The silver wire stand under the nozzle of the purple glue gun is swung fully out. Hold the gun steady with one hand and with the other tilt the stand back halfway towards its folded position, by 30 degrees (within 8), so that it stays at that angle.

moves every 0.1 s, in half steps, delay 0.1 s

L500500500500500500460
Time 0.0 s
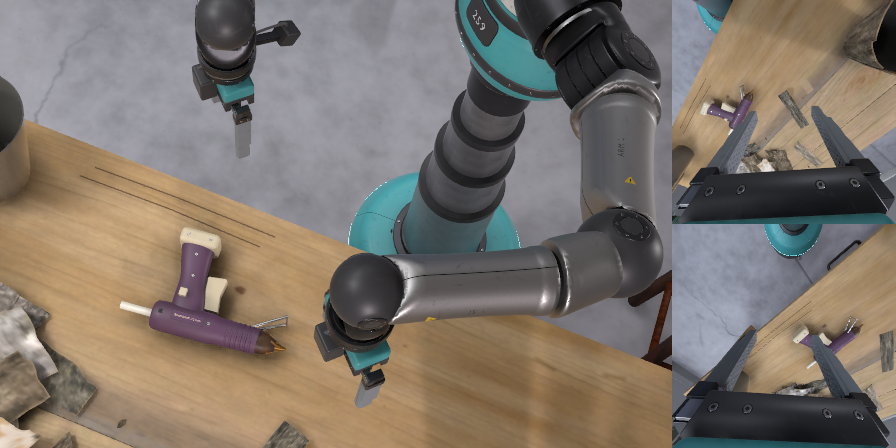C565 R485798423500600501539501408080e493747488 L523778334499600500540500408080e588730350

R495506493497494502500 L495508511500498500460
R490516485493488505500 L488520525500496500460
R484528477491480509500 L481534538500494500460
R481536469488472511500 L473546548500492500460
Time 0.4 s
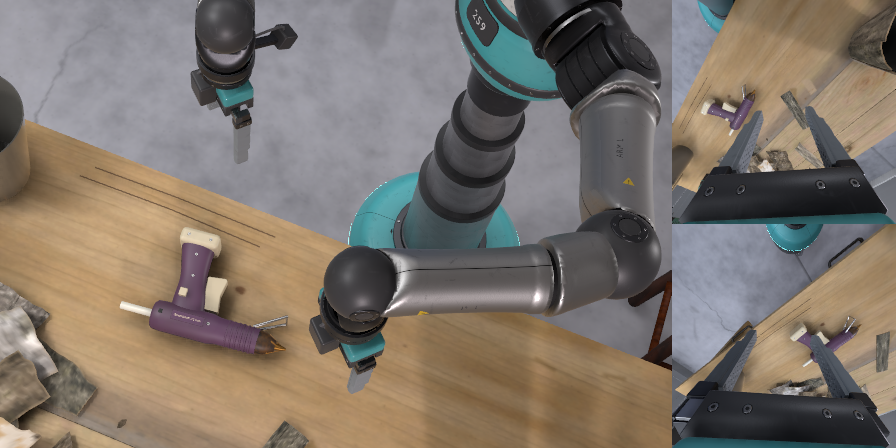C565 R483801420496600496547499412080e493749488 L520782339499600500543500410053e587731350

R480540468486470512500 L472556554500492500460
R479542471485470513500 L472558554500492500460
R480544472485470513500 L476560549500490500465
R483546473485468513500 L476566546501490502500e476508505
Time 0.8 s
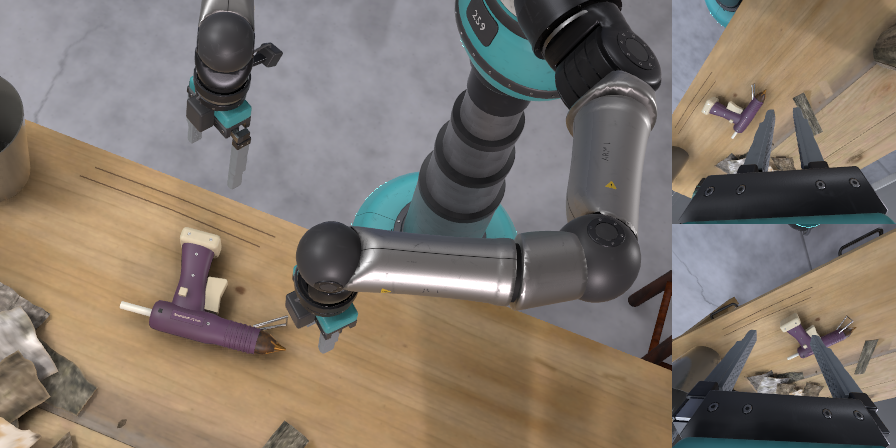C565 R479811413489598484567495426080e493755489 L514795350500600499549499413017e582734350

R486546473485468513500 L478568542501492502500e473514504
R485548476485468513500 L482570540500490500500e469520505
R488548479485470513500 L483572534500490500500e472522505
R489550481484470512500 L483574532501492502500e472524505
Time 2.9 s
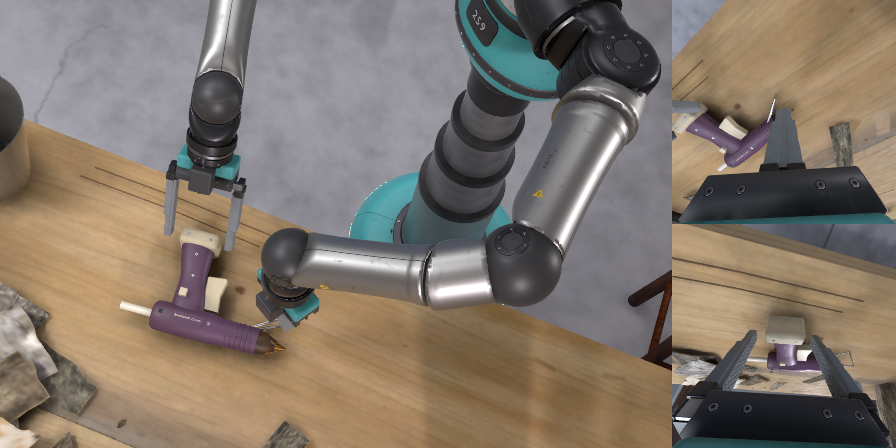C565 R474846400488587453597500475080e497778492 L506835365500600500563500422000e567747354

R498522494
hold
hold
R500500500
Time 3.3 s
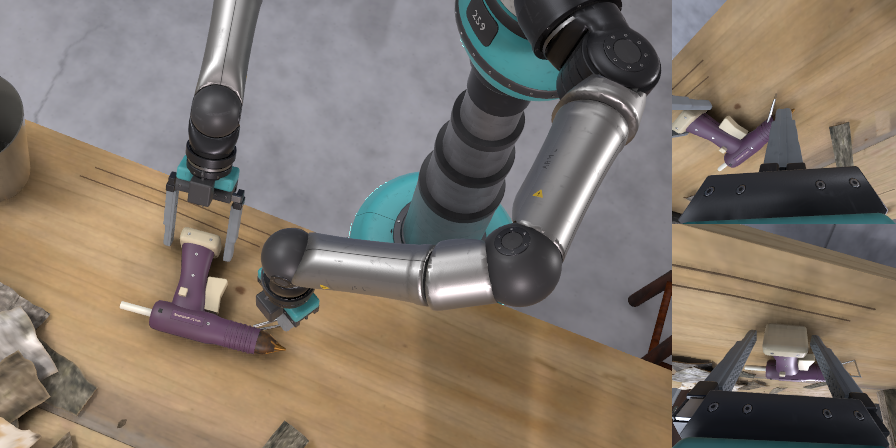C565 R474850399488587452597500475080e497779490 L506835365500600500563500422000e567747354

hold
R500500500500500500460
R502500499500500500460 L502506499
R502500499500500500460 L502510499
R502500499500500500460 L502516499
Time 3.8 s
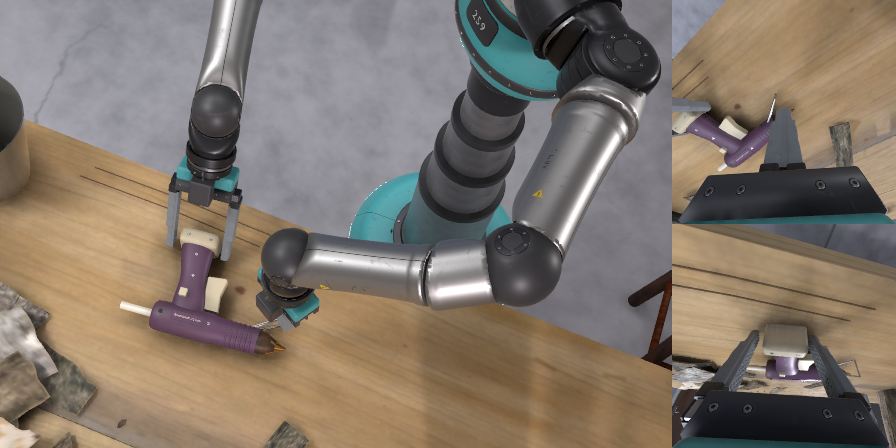C565 R474850399488587452597500475063e497779490 L506835365500600500563500422000e567748353

R500500500500500500460 L503520500
R500500500500500500490 L503518500
R500500500500500500490 L502512499
R500500500500500500490 L502508499
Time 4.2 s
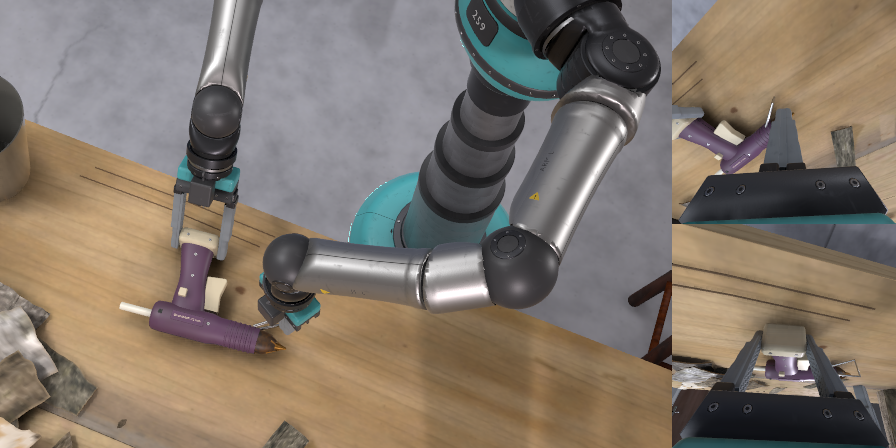C565 R474850399488587452597500475059e497779490 L507839365500600500563500422000e567750354

hold
L500500500
hold
hold
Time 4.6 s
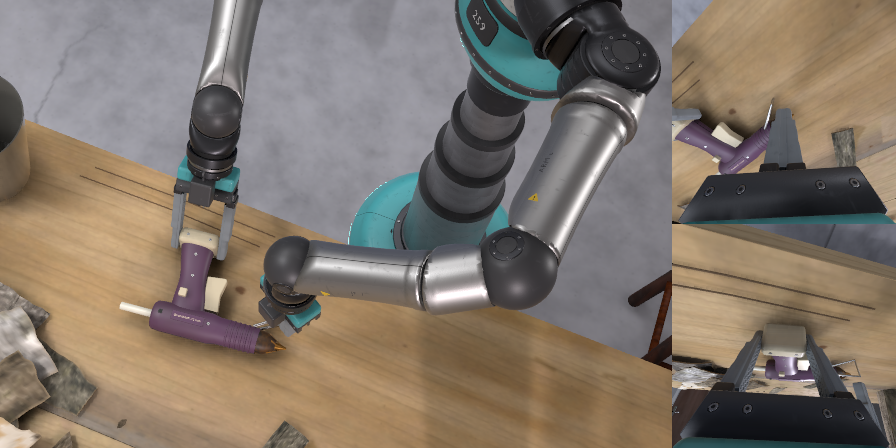C565 R474850399488587452597500475059e497779490 L507840365500600500563500422000e567750354

hold
L500510500
L501520502
L501524502
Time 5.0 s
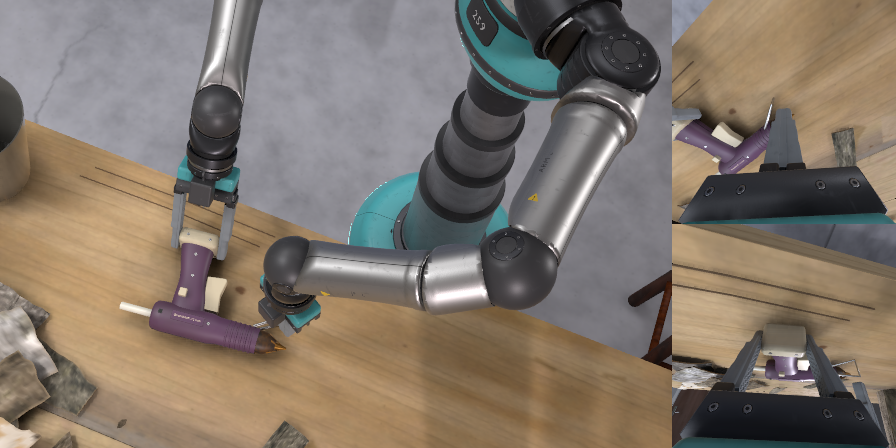C565 R474850399488587452597500475059e497779490 L507841365500600500563500422000e566751354

L501524502
L501518504
L500510507
L499504513
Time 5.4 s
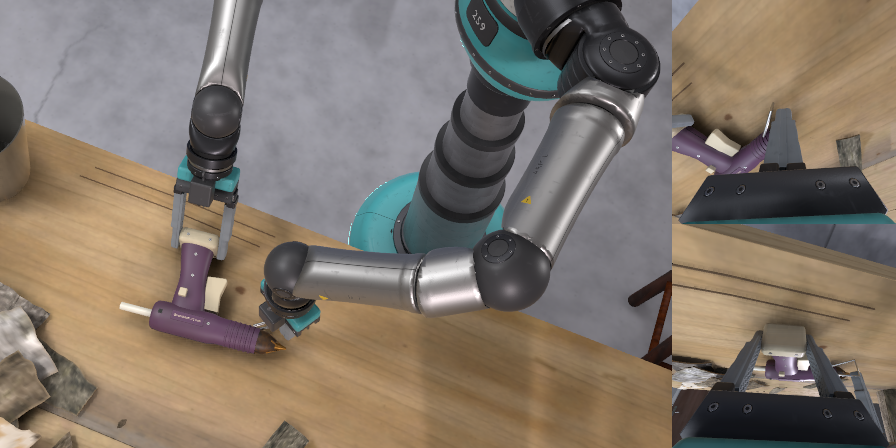C565 R474850399488587452597500475059e497779490 L507846366500600500563500422000e565753354

L499500516
L497500517
L494500519
R502500499 L494500519
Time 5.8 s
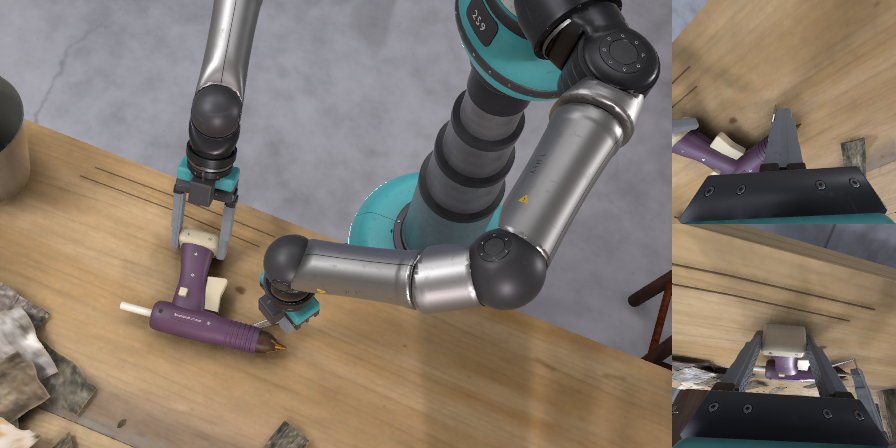C565 R474850399488587452597500475059e497779490 L506846369500600500563500422000e564753355

L493500515
L495500511
L496500508e491494504
R500500500 L498498501
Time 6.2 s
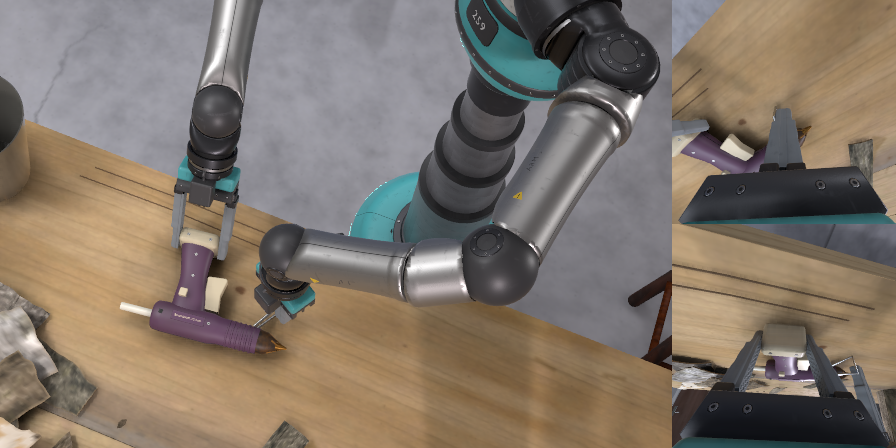C565 R474850399488587452597500475059e497779490 L505846372500600500563500422000e562754356

L501494494
L503480493
L502464496
L503452498
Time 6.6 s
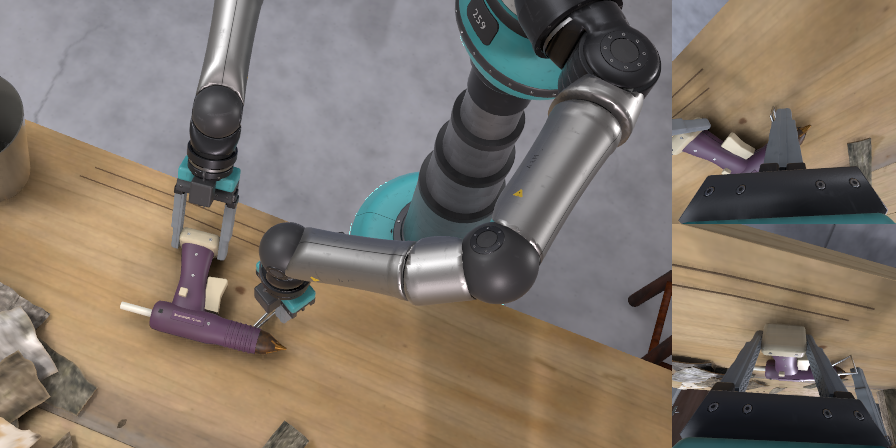C565 R474850399488587452597500475059e497779490 L505843372499600500563501422000e563751355

L503448498
L502466499
hold
hold
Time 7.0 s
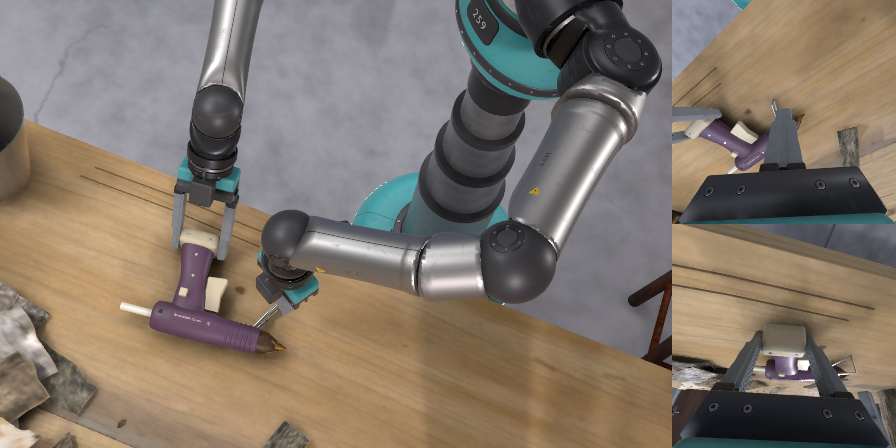C565 R474850399488587452597500475059e497779490 L506834372499600500563501422000e566747354

hold
R500500500500500500521 L500494500500500500540
L500486500500500500540
L502480499500500500540
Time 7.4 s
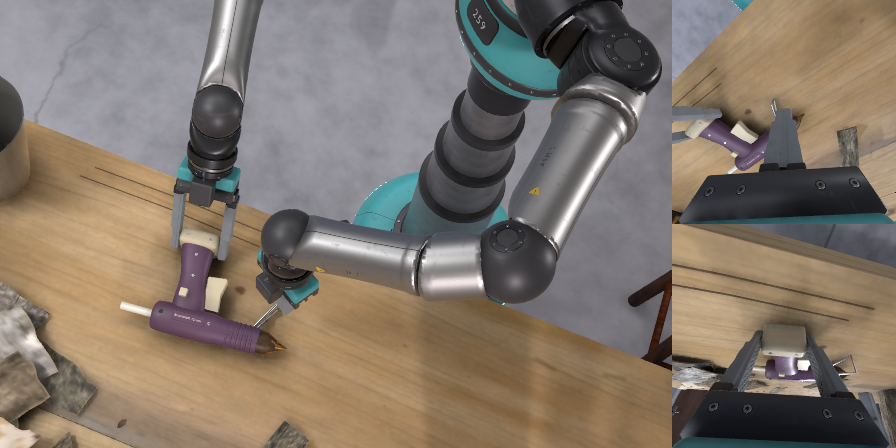C565 R474850399488587452597500475069e497779490 L506833371499600500563501422007e566747354

R500498500 L504476499500500500540
R501484504 L504472499500500500540
R503464510 L507472500500500500540e509480499
R504444517 L512474499500500500540
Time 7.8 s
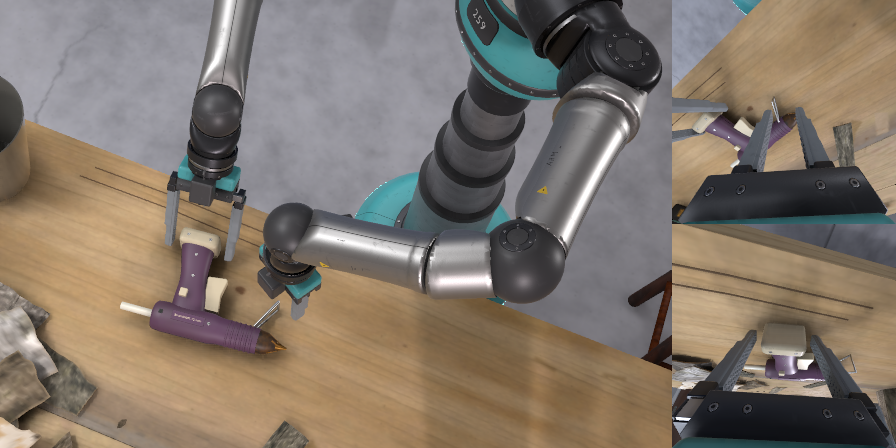C565 R474847400487587452597500475080e496777492 L507828371499600500563501422043e568743353

R505430524 L513476498500500500533
R504424529 L515478497
R503430532 L515480497
R502446528 L515484497
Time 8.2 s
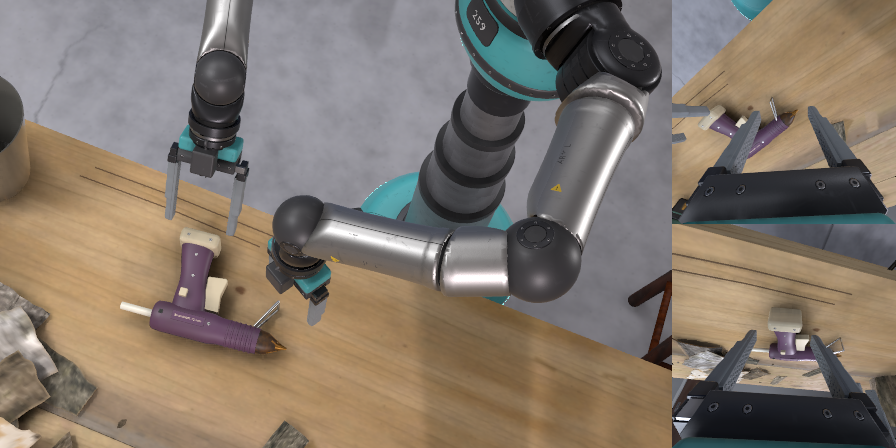C565 R475832405487587452597500475080e494769501 L510823371499600500563501422079e572741352

R502462520 L510488497
R501480512 L506494498
R501494504
hold
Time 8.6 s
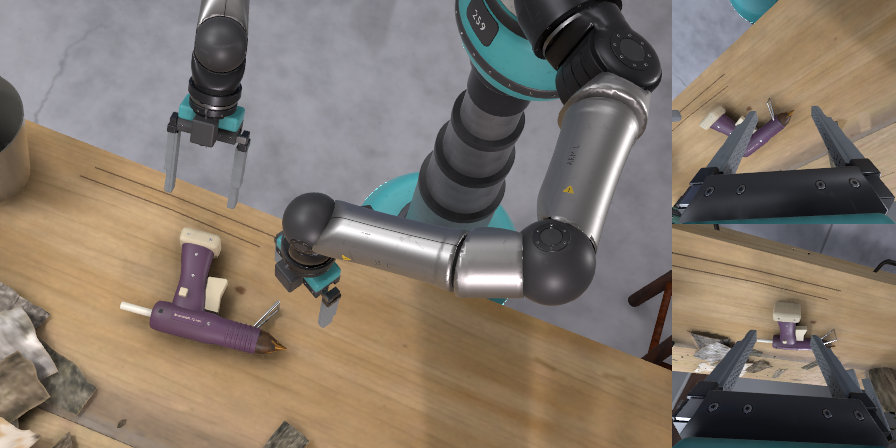C565 R475825409487587452597500475080e493767504 L512821370499600500563501422080e574740351

hold
hold
hold
hold
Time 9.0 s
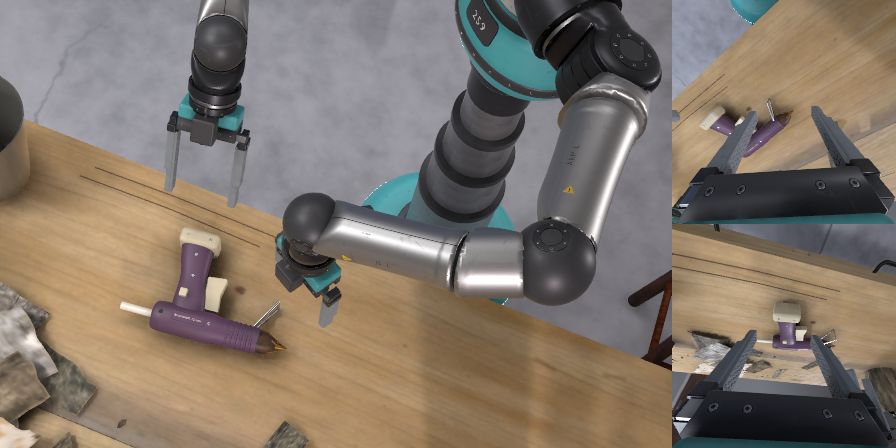C565 R475825409488587452597500475080e493767504 L512821370499600500563501422080e574740351

hold
hold
hold
hold
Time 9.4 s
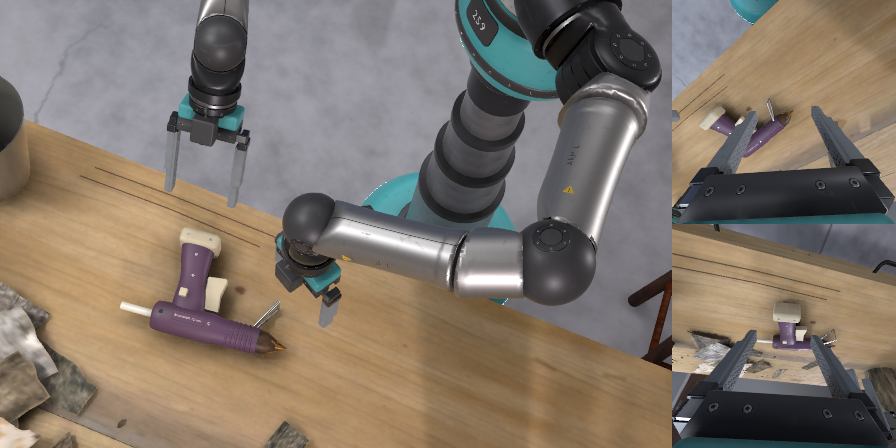C565 R475825409488587452597500475080e493767504 L512821370499600500563501422080e574740351

done
